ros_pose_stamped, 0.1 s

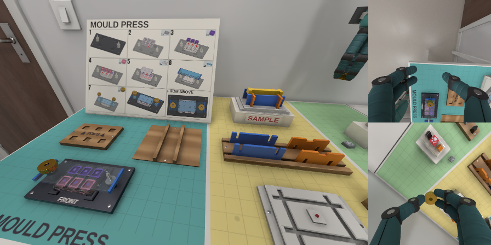R 470 -502 149, 0 -1 -100, -47 88 -1, 17, tips 0 -17 145, 12 16 146, -12 17 147. L 451 367 139, 0 0 -100, 94 -35 0, 50, tips 0 34 146, 12 -33 146, -12 -32 146. Base. Head -12 34. Camera 195 -18 242, 81 -17 -57, -20 -98 0
right_pose: {position: {x: 0.4697, y: -0.5022, z: 0.1490}, orientation: {x: -0.240, y: 0.971, z: -0.005, w: 0.001}}
right_gripper: {position: 0.0165}
right_thumb: {thumb_x: 0.0000, thumb_y: -0.0169, thumb_z: 0.1449}
right_index: {index_x: 0.0115, index_y: 0.0164, index_z: 0.1463}
right_middle: {middle_x: -0.0115, middle_y: 0.0170, middle_z: 0.1465}
left_pose: {position: {x: 0.4511, y: 0.3666, z: 0.1389}, orientation: {x: -0.821, y: -0.572, z: -0.002, w: 0.001}}
left_gripper: {position: 0.0497}
left_thumb: {thumb_x: 0.0000, thumb_y: 0.0341, thumb_z: 0.1455}
left_index: {index_x: 0.0115, index_y: -0.0331, index_z: 0.1463}
left_middle: {middle_x: -0.0115, middle_y: -0.0325, middle_z: 0.1463}
base: {forward: 0.0000, left: 0.0000, turn_left: 0.000}
head: {pan: -0.202, tilt: 0.601}

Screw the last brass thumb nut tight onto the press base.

right_pose: {position: {x: 0.4576, y: -0.4368, z: 0.1494}, orientation: {x: -0.361, y: 0.933, z: -0.002, w: 0.001}}
right_gripper: {position: 0.0013}
right_thumb: {thumb_x: 0.0000, thumb_y: -0.0066, thumb_z: 0.1413}
right_index: {index_x: 0.0115, index_y: 0.0085, index_z: 0.1431}
right_middle: {middle_x: -0.0115, middle_y: 0.0071, middle_z: 0.1425}
left_pose: {position: {x: 0.4513, y: 0.3663, z: 0.1392}, orientation: {x: -0.821, y: -0.572, z: -0.003, w: 0.001}}
left_gripper: {position: 0.0499}
left_thumb: {thumb_x: 0.0000, thumb_y: 0.0345, thumb_z: 0.1456}
left_index: {index_x: 0.0115, index_y: -0.0326, index_z: 0.1463}
left_middle: {middle_x: -0.0115, middle_y: -0.0327, middle_z: 0.1462}
base: {forward: -0.0001, left: 0.0000, turn_left: 0.000}
